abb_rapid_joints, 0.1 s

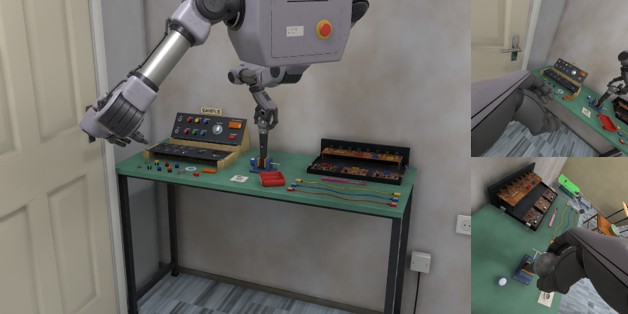R joints 44 -6 41 -15 -104 150, 574 -260 205, 21 15 -97, -80 -54 -25, 46, tips 15 14 125, 23 76 126, 5 75 126, -11 41 66, -27 37 59. L joints -15 45 105 95 -42 5, 420 298 259, 0 -82 -57, -100 0 0, 39, tips 15 -20 124, 23 -74 125, 5 -74 125, -11 -40 66, -27 -38 60. Torso joints 651. Base. Camera -1213 777 744, 85 -43 -31, -46 -89 -1
T_ROB_R: MoveAbsJ [43.8,-6.3,40.6,-15.4,-104.1,149.7], vmax, fine, tool0;
T_ROB_R: g_MoveTo 46.2;
T_ROB_R: Set_thumb [15.0,14.1,124.7];
T_ROB_R: Set_index [23.0,75.6,125.8];
T_ROB_R: Set_middle [5.0,75.0,125.6];
T_ROB_R: Set_ring [-11.3,40.5,66.0];
T_ROB_R: Set_little [-27.0,37.5,59.1];
T_ROB_L: MoveAbsJ [-14.9,44.9,105.4,95.5,-42.2,4.7], vmax, fine, tool0;
T_ROB_L: g_MoveTo 39.4;
T_ROB_L: Set_thumb [15.3,-19.5,124.4];
T_ROB_L: Set_index [22.9,-74.1,125.3];
T_ROB_L: Set_middle [5.0,-73.7,125.0];
T_ROB_L: Set_ring [-11.3,-40.0,66.0];
T_ROB_L: Set_little [-27.0,-37.6,59.8];
Set_torso [651.1];
Set_base [0.0,0.0,0.0];

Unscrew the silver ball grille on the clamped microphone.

T_ROB_R: MoveAbsJ [39.6,-7.3,46.9,-22.9,-101.0,128.1], vmax, fine, tool0;
T_ROB_R: g_MoveTo 30.2;
T_ROB_R: Set_thumb [16.0,25.1,123.7];
T_ROB_R: Set_index [23.1,70.6,124.8];
T_ROB_R: Set_middle [5.0,71.1,124.6];
T_ROB_R: Set_ring [-11.3,40.5,64.0];
T_ROB_R: Set_little [-27.0,37.5,57.1];
T_ROB_L: MoveAbsJ [-14.8,44.9,105.4,95.4,-42.2,4.7], vmax, fine, tool0;
T_ROB_L: g_MoveTo 39.0;
T_ROB_L: Set_thumb [15.2,-18.8,124.2];
T_ROB_L: Set_index [23.0,-73.7,125.5];
T_ROB_L: Set_middle [5.0,-73.8,125.0];
T_ROB_L: Set_ring [-11.3,-40.0,65.4];
T_ROB_L: Set_little [-27.0,-37.6,60.1];
Set_base [0.0,-0.2,0.0];
